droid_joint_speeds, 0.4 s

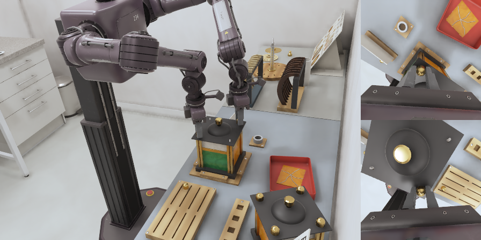R joints 98 21 -118 111 -64 -1 -33, 388 -60 189, 0 0 -100, 51 -86 0, 21. L joints 104 10 -129 86 -54 16 17, 509 58 189, 0 0 -100, 51 -86 0, 21. Torso joints 825. Base. Camera 805 -986 882, -40 75 -53, 91 40 -11

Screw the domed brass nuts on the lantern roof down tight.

[-0.23, 0.10, 0.26, -0.03, -0.23, -0.13, 2.14, 0.91, 0.00, 0.01, 0.00, 0.00, -0.01, 0.02, -2.24, 0.91, -0.001, 0.000, 0.000, 0.000]
